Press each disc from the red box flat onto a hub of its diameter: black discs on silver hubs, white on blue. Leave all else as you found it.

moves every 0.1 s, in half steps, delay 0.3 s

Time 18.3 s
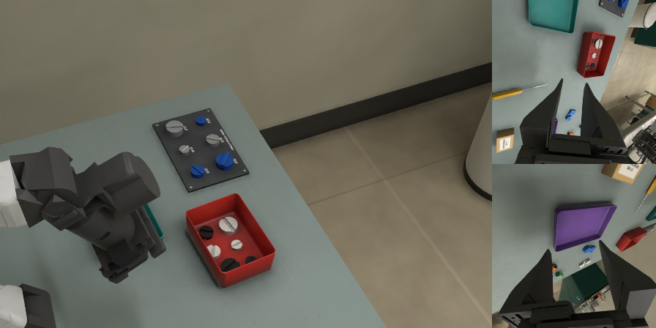C548 R512759338503577564432455557075 L477742432532590530581458540033

L525504506469440495500
L525506506469440495500
L527508507471438496500
L530510507471438496500
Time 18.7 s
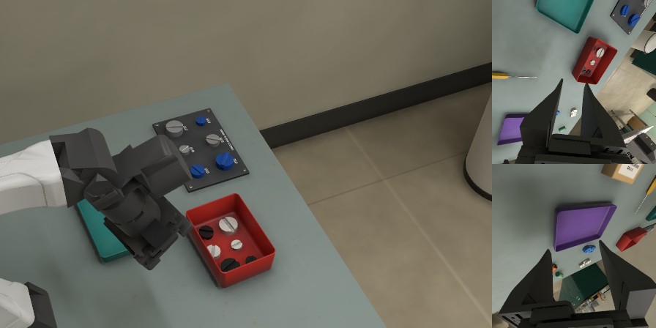C548 R512759338503577564432455557075 L481742434526593526567463564033

L530512507472438497500
L530516507472438497500
L531518508474438498500
L531522508474438498500
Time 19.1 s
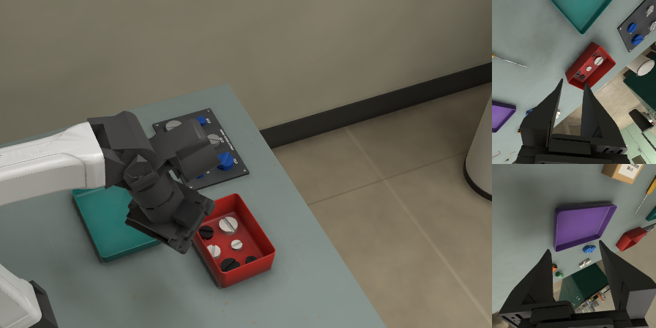C548 R512759338503577564432455557075 L485744437520596522548471583033

L533524509476438499500
L534526511476438499500
L536528512476436499500
L538530513477436500500
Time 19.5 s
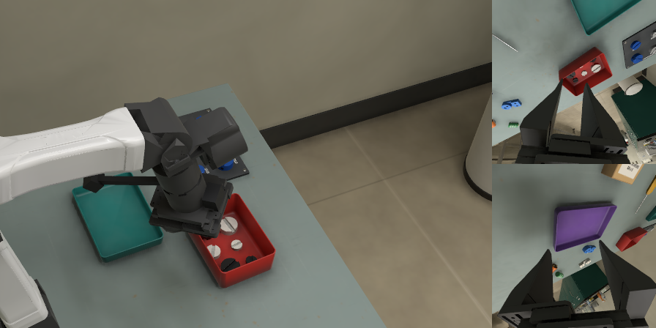C548 R512759338503577564432455557075 L490747439514598517524480595033

L538534513476436502500
L535538513478438503500
L533540512478440503500
L530540513479444504500
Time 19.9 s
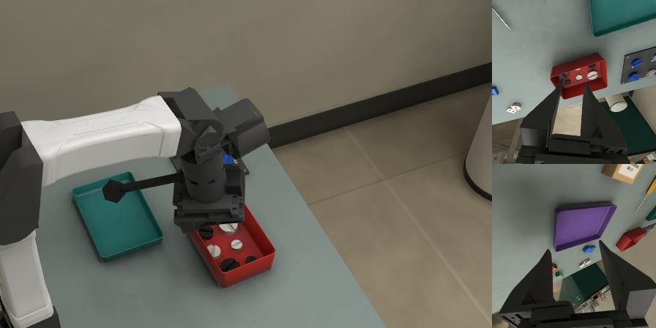C548 R512759338503577564432455557075 L495752443509599512498488599033

L528538513482448504500
L526536515485456504500
L520532513486462505500
L517528510489470504500
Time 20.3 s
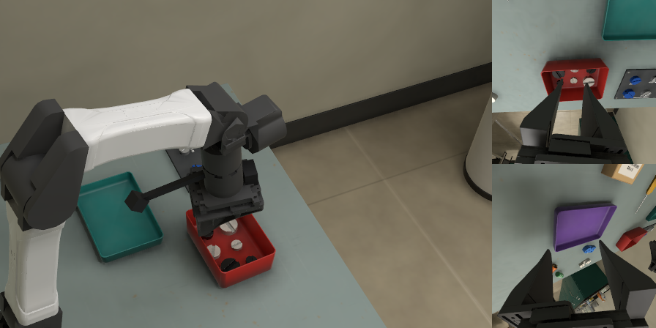C548 R512759338503577564432455557075 L499758446504600506475496597033

L517524508490478503500
L514518505492486504500
L512514504
hold
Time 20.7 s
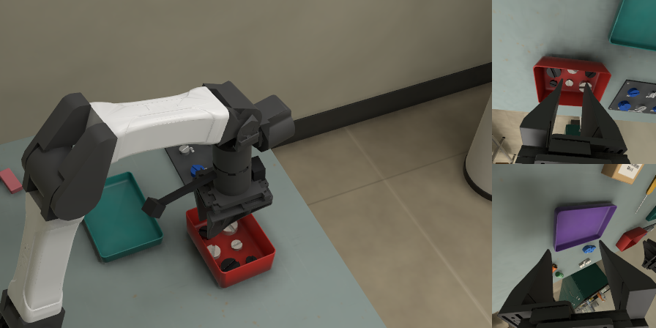C548 R512759338503577564432455557075 L501763448501600502462498592033

hold
hold
L508502503495496496500
L522502511504496485500
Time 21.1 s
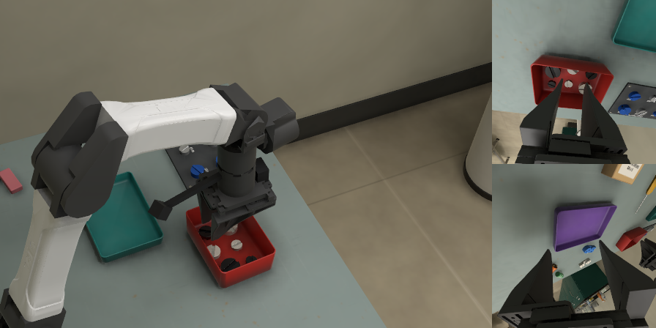C548 R512759338503577564432455557075 L502764448500600500463500593033

L538506523510496473500
L544522528514494468500
L541544528514494468500
L521566516504494481500
L505578504496494495500
L496570495492496501500
